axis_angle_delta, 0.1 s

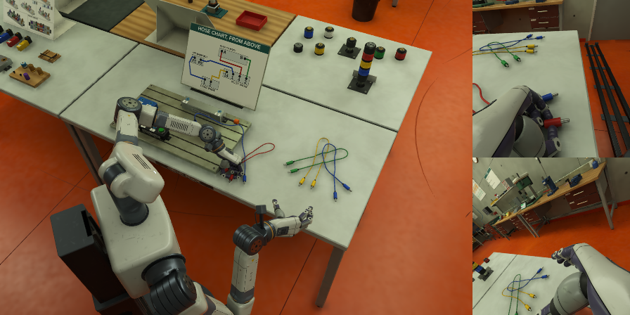R 520 -82 235, 58 72 -38, 76 -65 -6, 96, tips 15 -12 123, 21 106 124, 4 106 125, -13 107 122, -28 104 102. L 450 264 -3, -25 -45 -86, -87 49 0, 2, tips 18 -34 106, 18 -57 107, 7 -43 70, -10 -40 61, -21 -40 56. Base. Camera 91 -665 1400, 24 57 -78, 90 -42 -4

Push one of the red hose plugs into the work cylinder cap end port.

right position: 0.0 0.0 0.0
left position: 0.0 0.0 0.0; gripper: 0.0; thumb: 0.0 -0.7 -0.3; index: 0.2 0.8 -0.4; middle: 0.0 0.0 -0.3; ring: 0.0 0.0 -0.3; little: 0.0 0.0 -0.1
base: 0.0 0.0 0.0
